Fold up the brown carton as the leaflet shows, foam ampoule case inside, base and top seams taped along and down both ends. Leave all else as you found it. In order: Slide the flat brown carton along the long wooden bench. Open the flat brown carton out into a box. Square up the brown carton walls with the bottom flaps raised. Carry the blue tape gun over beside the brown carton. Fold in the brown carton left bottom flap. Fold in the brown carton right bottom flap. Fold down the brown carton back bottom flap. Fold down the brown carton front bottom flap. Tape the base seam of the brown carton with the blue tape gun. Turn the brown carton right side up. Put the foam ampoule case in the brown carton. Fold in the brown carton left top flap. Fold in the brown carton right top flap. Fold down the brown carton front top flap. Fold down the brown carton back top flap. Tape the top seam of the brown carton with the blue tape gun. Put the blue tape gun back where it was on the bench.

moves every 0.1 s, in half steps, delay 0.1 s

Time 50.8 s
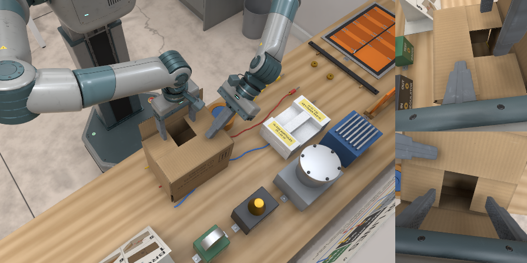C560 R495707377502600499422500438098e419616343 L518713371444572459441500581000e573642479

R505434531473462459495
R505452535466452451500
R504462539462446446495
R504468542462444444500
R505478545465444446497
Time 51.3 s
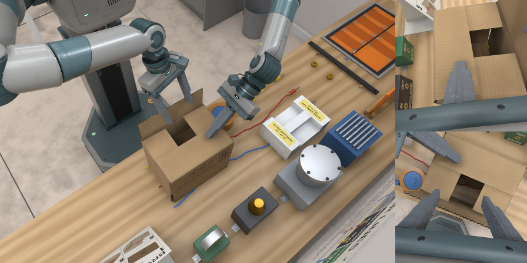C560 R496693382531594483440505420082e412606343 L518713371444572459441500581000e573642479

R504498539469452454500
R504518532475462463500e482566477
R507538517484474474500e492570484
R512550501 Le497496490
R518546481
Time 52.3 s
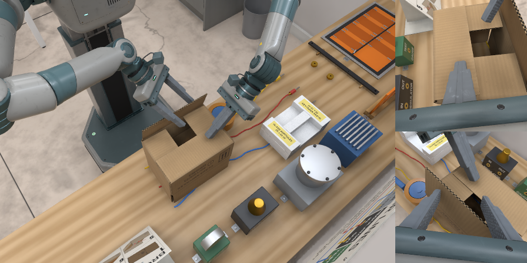C560 R502701384565573482472500404080e405623337 L518713371444572459441501581000e573641479

R529538455e500526497
R526546460e502534497
R519548467e507538500
R514548473e510534500
R509542480
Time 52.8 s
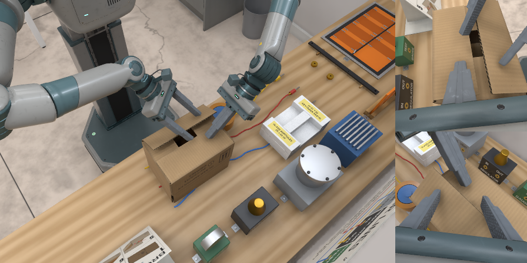C560 R508708376566573482473501404080e404627336 L518713371445572459441501581000e573642479

R506534485
R501526491
R501516496
hold
L495508504
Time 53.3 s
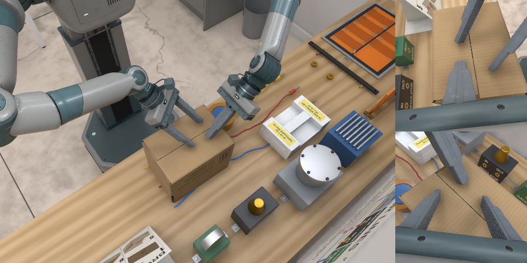C560 R509713374566573482473500404080e404631336 L518713371445572459441501581000e573641479

hold
hold
L514480515
L532456525
L548438536
R497510500 L551438546499500502510
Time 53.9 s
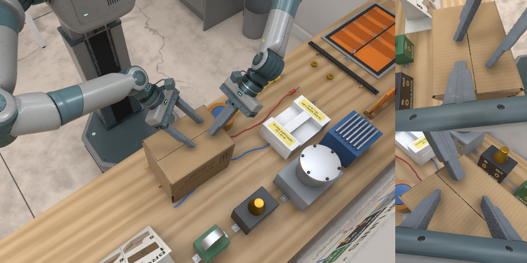C560 R509713373566572481473500404080e404632336 L521710373445573460441500581000e574640481

L548470563497498505509
L544502577493496510506
L539538594491496513500
L534564607487496515511
L533580616486494517500
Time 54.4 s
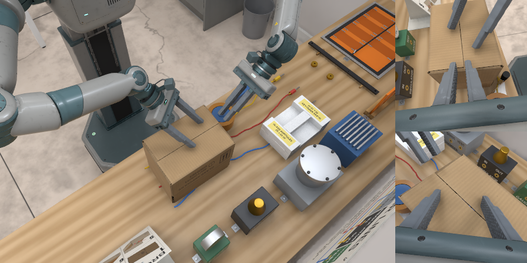C560 R509713373566572481473500404080e404632336 L530708387442568456440500580024e578641497

L532588621485494518509e494574630
L531592622485494518500
L531592622485494518508
L531592622486494520500
L531592622487494518509
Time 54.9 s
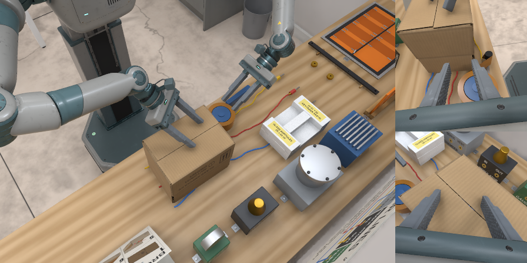C560 R509713373566572481473500404080e404632336 L537726411436555447437501577041e577656524

L531594622486494517500
L530588617486494517500
L522564584489496512500
L513534548
hold
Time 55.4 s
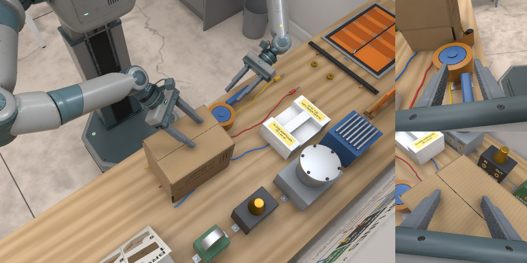C560 R509713373566572481473500404079e404632336 L543742433432543440434500575050e571666542

hold
hold
hold
L497524500
L498548499e499526477
L496564499e496536470
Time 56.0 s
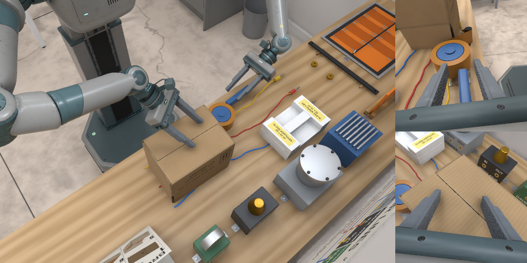C560 R509713373566572481473500404079e404632336 L544744435432542440434500575050e570667543

L497564498
L497558500
L497548500
L500532500
hold
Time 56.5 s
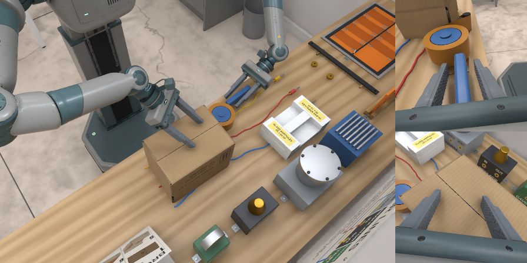C560 R509713373566573481473500404079e404632336 L543756434432542440434500575050e569674538

hold
L498500499500500500460
L498498499500500500460
L497498500500500500464
hold
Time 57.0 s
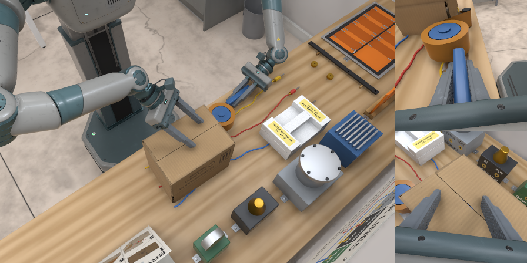C560 R509713373566572481473500404079e404632336 L543758434432542440434500575021e569676537

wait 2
L497496500
L499486502
L499472504
L503456510
L504444515
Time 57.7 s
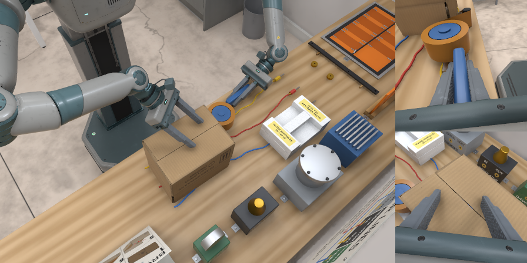C560 R509713373566573481473500404079e404632336 L544757435433543440434500575022e569674538

L504434522
L505430523
L503446517
hold
L498486503
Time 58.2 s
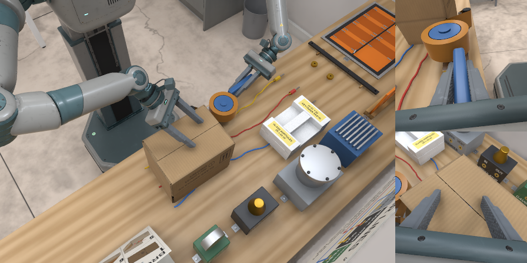C560 R509713373566572481473500404079e404632336 L545746439433543440434500575022e570667545

hold
L498494499496500502500
hold
L497496500
hold
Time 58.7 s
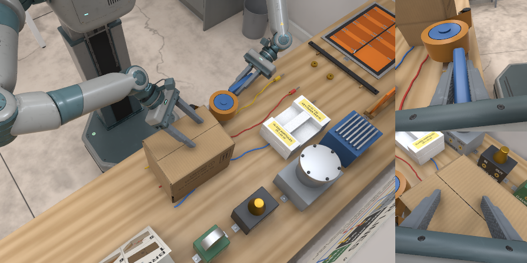C560 R509713373566573481473500404079e404632336 L545745439432543440434500575022e570666546

hold
Re498530499
Re490556498
Re478582497 Le503496495
Re478592499
Re474600502
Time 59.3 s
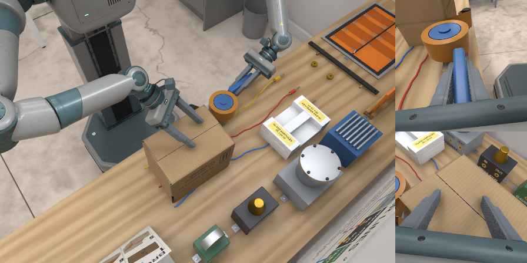C560 R509713373566573481473500404079e402638336 L545745439432543440434500575022e570666546

Re478600507
Re480600511
Re482598515
Re485598518
Re487598522
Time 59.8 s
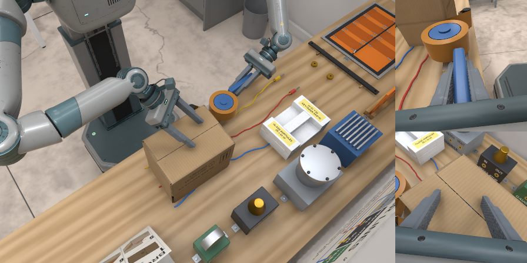C560 R509713373566573481473500404079e396656336 L545745439432543440434500575022e570665545

Re491584523
hold
hold
hold
hold
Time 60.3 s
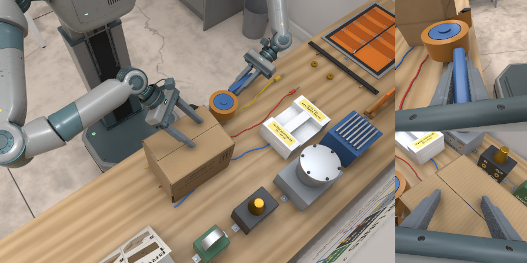C560 R509713373566573481473500404079e394669339 L545745439432543440434500575022e570665545

hold
L502438494493502495500
L505382489488506489500
L509334484485508482500
L507318483485510482500
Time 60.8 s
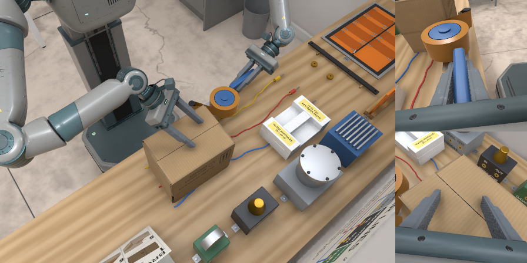C560 R509713373566572481473500404079e394669340 L546735438433544440435505576022e570662547

L507314483485510482500
L507312483484510481500
L507312483484510481500
L507312483484510481500
L508314481484510481500e504452501
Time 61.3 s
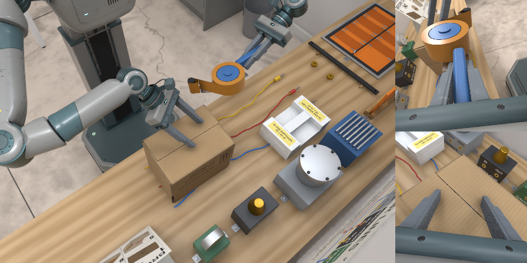C560 R509713373566572481473500404079e394669340 L548698435436549441443521579022e570648555

L509320480482510480500
L512338476478512475500
L514362470476514468500
L520400461469520456500
L527434451462524446500
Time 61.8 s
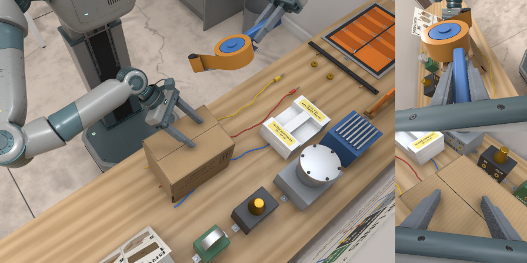C560 R509713373566572481473500404079e394670340 L550666430440553440456540580022e571639554

L532466444458528438500
L535482439455530432500
L535490437455532429500e514500456
L536494435453532428500e512502459
L533494435455532429500e510504465
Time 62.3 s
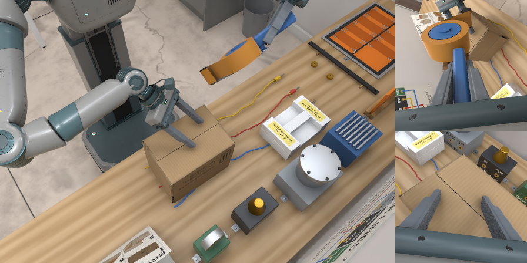C560 R509713373566572481473500404079e394669340 L557661419454561435499572569022e574638545

L530494433456532430500e510504461
L513492429463530435500e512502452
Re506504502 L495488423471526440500e514502439
L465486414486518451500
L438482407497512459500
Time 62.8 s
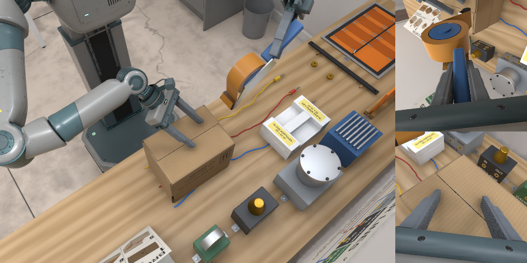C560 R509713373566572481473500404079e394670339 L562660404469562428547576545022e577638537

L415480401509508467500
L402478399514504470500
L396476397517502473500e498444330
L394476396518500474500e483432319
L394474396518500474500e470426320
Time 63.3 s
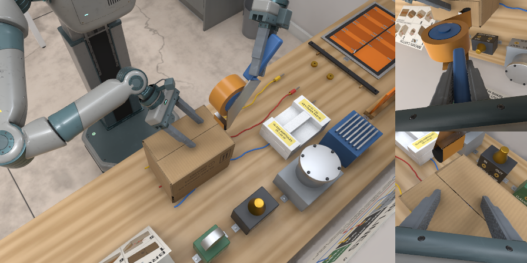C560 R509713373566572481473500404079e394669340 L545657384483574435566558548022e579632511

L395476399518500474500
L394478401518500474500
L390484406518500474500
L384492411518500474500
L381498416517500473500
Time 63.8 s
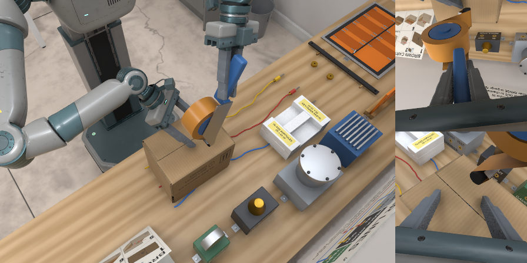C560 R509713373566572481472500404079e394669340 L524654364499585447575536555022e570617474

L376504422517500473500
L374508426517500473500
L373510427518500474500
L374512428518500474500
L375512431517500475500
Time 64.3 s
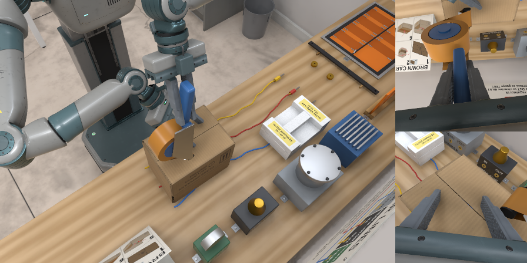C560 R509713373566572481472500404079e394670340 L499656348516590459580513559022e547606443

L376516437516500477500
L377522445512502479500
L381530458509502484500
L386542471
L395546482503500495500
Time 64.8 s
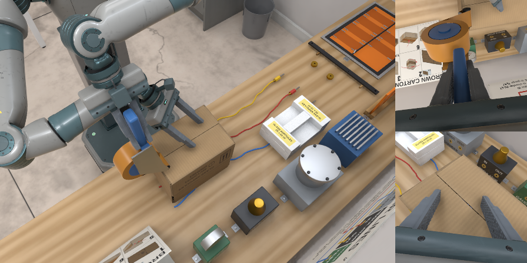C560 R509713373567572481472500404079e394670340 L475661336530590469581494559022e515602421

L427536493501500498500
L460518498
hold
hold
hold
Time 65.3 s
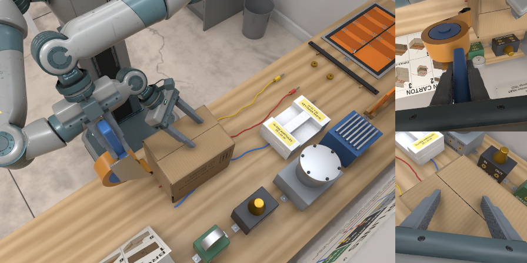C560 R509713373567572481472500404079e394670340 L463667334531590469581492559022e502606415

L499496502500500500500
hold
hold
L503518507
L508540510500500500500
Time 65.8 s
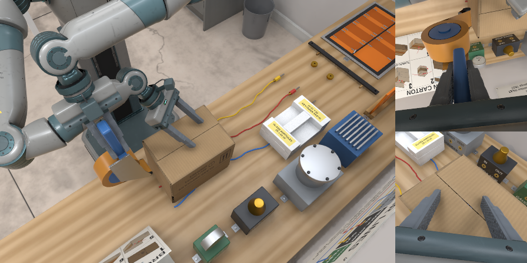C560 R509713373567572481472500404079e394670340 L463667334531590470581492559022e502606415

L511558512
L512560511
L514552512502500501500
L512540514
L512526514
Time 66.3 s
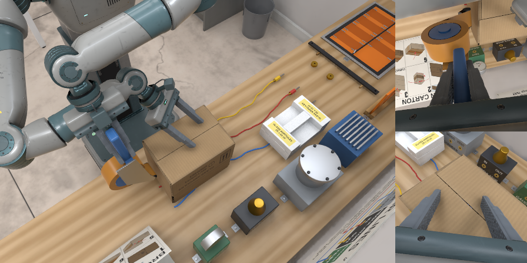C560 R509713373567572481472500404079e394670340 L465678336531590470581492559022e505611414

L512514514
L514504515
L515500513
L515498513
L515498513
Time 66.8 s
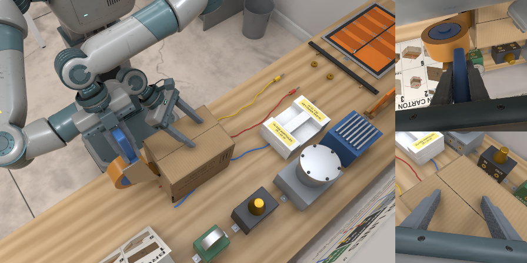C560 R509713373567572481472500404079e394670340 L468681338531590470581492558022e509613415

L514496512
hold
hold
hold
L505484506
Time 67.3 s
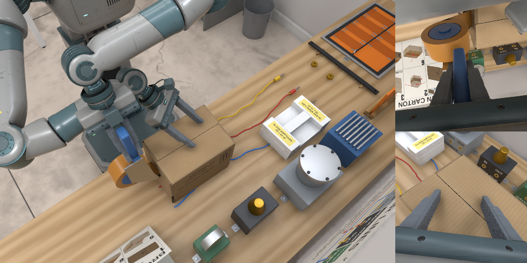C560 R509713373567572481472500404079e394670340 L469681338528591468581495558022e513613417

L505470506
L505458506
L505454506
L504454505
L505452503
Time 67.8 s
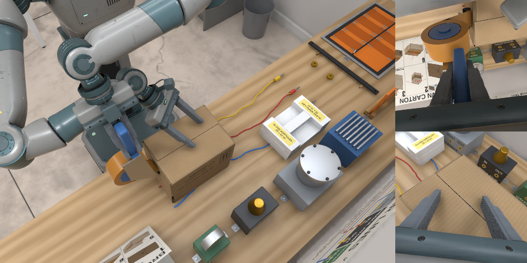C560 R509713373567572481472500404079e394670340 L469676339528591469581495558022e512610417

L502452501
L499450502
L502456504
L507462507
L512476511503500495500
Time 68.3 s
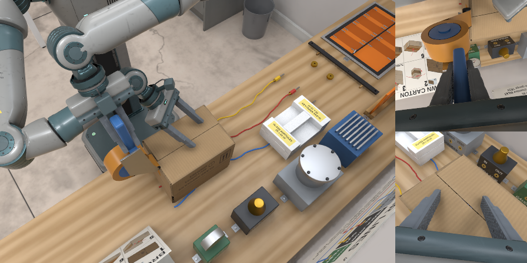C560 R509713373567572481472500404079e394670340 L469667338531590470581492559022e509605418

L514490512505500493500
L507512507507500490500
L499526502508500489500
L504524505
L514516515503500495500
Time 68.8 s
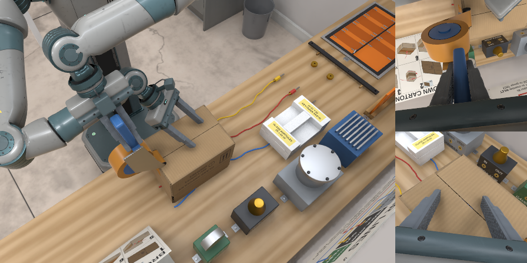C560 R509713373567572481472500404079e394670340 L470667339537590474580484558022e507604417

L527514521
L534512524
L536510525
L532510525
L523510519
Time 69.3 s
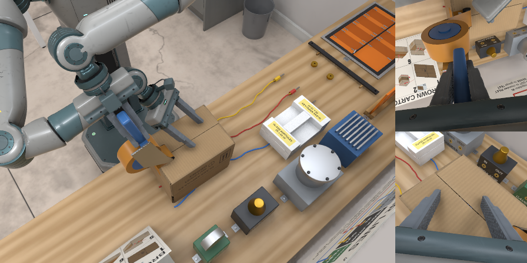C560 R509713373567572481472500404079e394670340 L475668343539589476579481558022e509604418

hold
hold
hold
L502510501
hold
R497506500500502503488 L503510502
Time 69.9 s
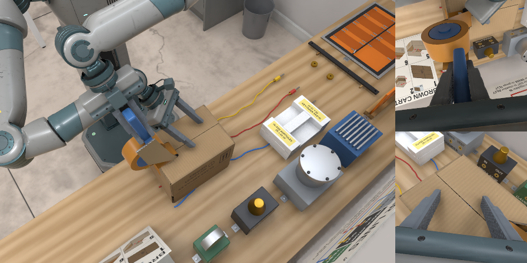C560 R509713373567572481472500404079e394670340 L477668345539589476579481558022e512603419

R493482503500506503500 L507506507495500507500
R486460510499510504474 L514500515493500510500
R468450529499510504500 L522498521491500513500
R447456551501506506477 L529496525488500516500
R431474564503502507500 L535496530488500516500
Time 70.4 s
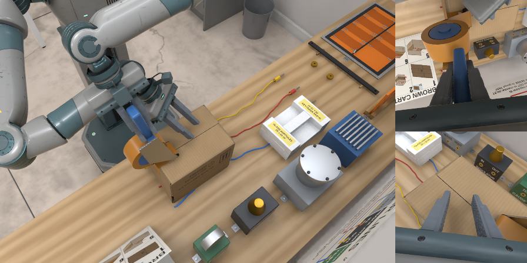C560 R506708375564573478468500405028e396668339 L479667346536589474580485558022e516603421

R424486559501498508495e486492495 L540498533488500516500
R431494535501492508500e468482490 L547498538487500518500
R442498506502486511495 L557500545486500520500
R452502485504482512500 L565500551484500523500
R456502476504480512500 L570502554484500523500
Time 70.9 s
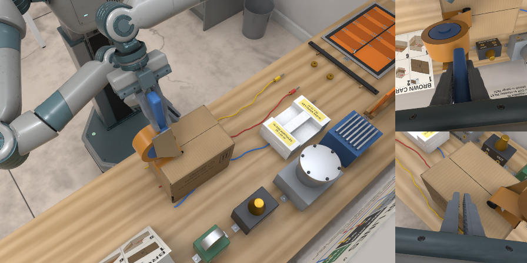C560 R492706382561577482472499404008e392665338 L488666353526590466581499559022e532603431

R457504474504480512500 L571502555484500523500
R458504473502478511492 L570504554487500522500
R462504474502480511500 L568504553486500520500
R468504475502480511500 L565506551486500520500
R478504479501482508500 L560508547487500518500
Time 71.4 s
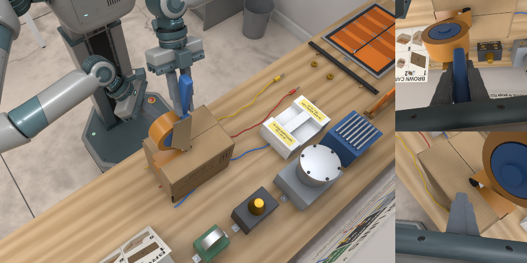C560 R484707377557582492486499401000e378659335 L502665363512589456580518558022e553609449

R489504485501484508500 L557510545488500516500
R495504487500486507500 L553510542490500515500
R499506487500486507500e495480497 L552512541490500515500
R499506487500486507500 L552512541490500515500
R498506489500486507500 L552514541490500515500
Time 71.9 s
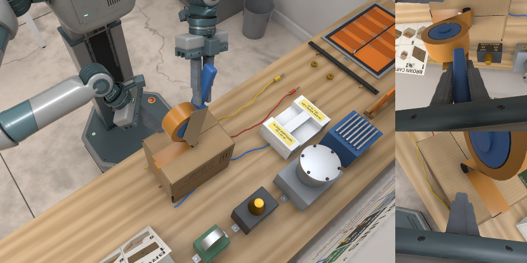C560 R482708373553585498497499400000e372656335 L512665370500585448577534555022e567617467

R498506489500486507500 L552514541491500513500
R498506489500486507500 L550512540491500513500
R498506489500486507500 L550512540491500513500e528532586
R497508490500488507500 L550514540491500513500
R497510493 L550516540491500513500
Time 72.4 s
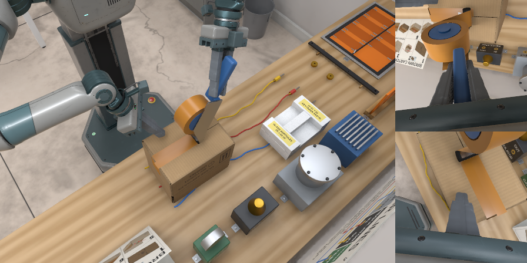C560 R482710371548588503507500400000e372653334 L523667378490580441572547552022e575625486

R497510498 L547518541490500515500
R499512502 L548518539490500515500
R499512502500498500500 L548520539491500513500
R499512502 L548520539491498513500
R497512500 L548520539491498513500
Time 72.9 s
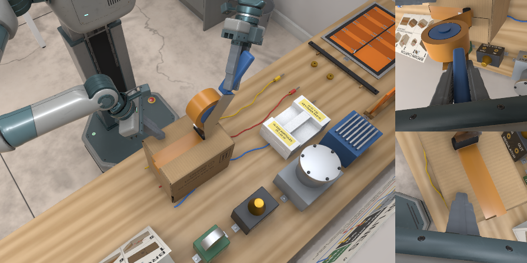C560 R482712370547588505510500401000e372653334 L532670385481572434565560547022e579633505

R497510500 L547520538491500513500
R499510502 L547520538491500513500
R499508502 L547522538491500513500
R499506502 L547524538491500513500
L546526535490500515500
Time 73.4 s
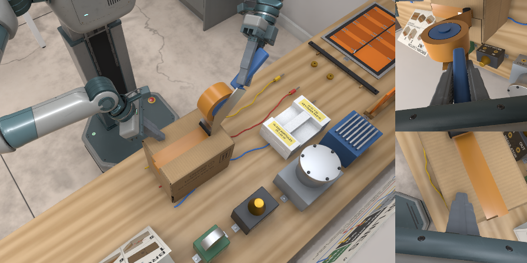C560 R482714370547588505510500401000e372654334 L542673392472564428557571541022e579640521

L546526535490498515500
L545528534488498514500
L546528535489498512500
L545528534491500513500
L546526532491500513500
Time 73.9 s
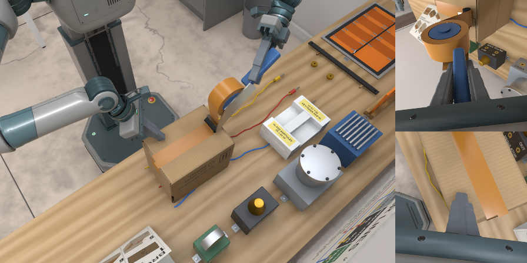C560 R482714370547588505510500401000e371654335 L551679398464552422547582533022e576647535

L544520531493498510500e491510530
L539514528495498507500
L533508526
L527506521
L520512517
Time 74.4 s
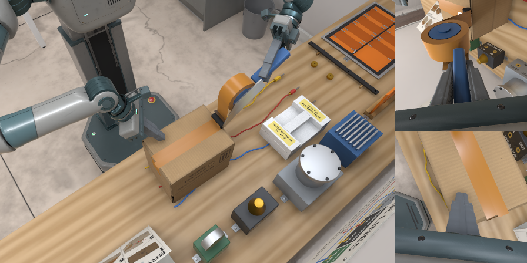C560 R482714370547588505510500401000e372654334 L559682404461545420540587529022e574650542

L510520510500500497500
L498514499
L487512494
L484514491498500503500
L484518491
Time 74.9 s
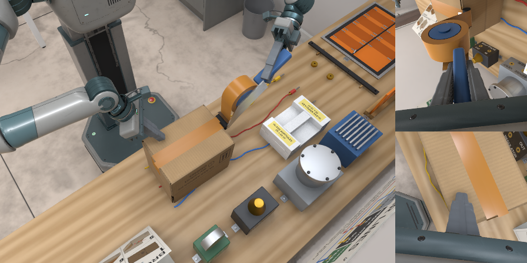C560 R482714370547588505510500401000e372654334 L561686405462547420542585530022e574650544

L486522492
L486526492
L487530494
L486526492
L476508486502500501500
